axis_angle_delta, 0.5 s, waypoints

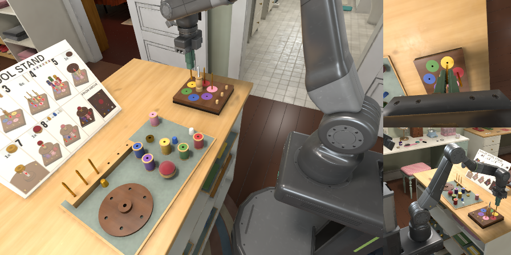R 576 -179 119, 0 0 -100, -18 -98 0, 5. Base. Camera 226 498 541, 34 -62 -71, -90 -42 -6

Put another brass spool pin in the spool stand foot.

position: -0.1 0.0 -2.2; rotation: -0.62 0.78 -0.08 0.1; gripper: 0.0
base: 0.0 0.1 0.0
